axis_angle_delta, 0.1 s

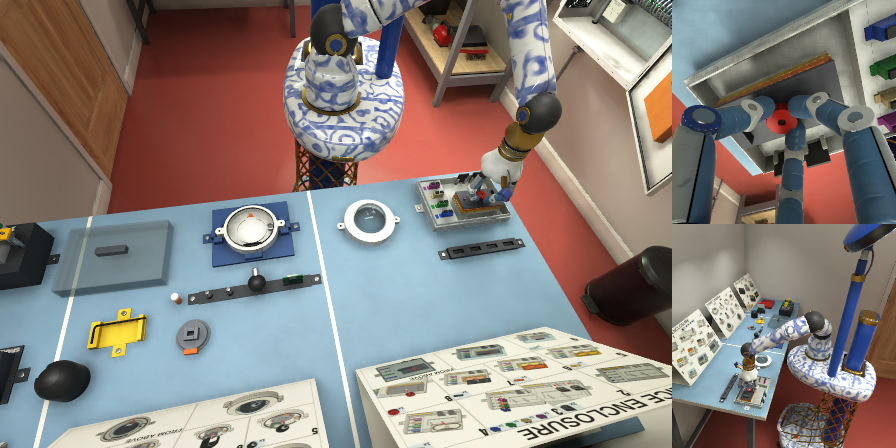R 321 386 901, 0 -1 -100, -68 -74 1, 17, tips 0 -17 146, 13 5 145, -8 17 145. Base. Camera 846 -10 1542, -55 4 -84, -1 100 6

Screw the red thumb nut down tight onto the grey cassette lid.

position: -0.1 0.5 0.0; rotation: 0.67 0.03 -0.74 0.4; gripper: 0.3; thumb: 0.1 0.6 -0.3; index: -0.8 -0.1 -0.4; middle: 0.6 -1.1 -0.5
base: 0.0 0.0 0.0
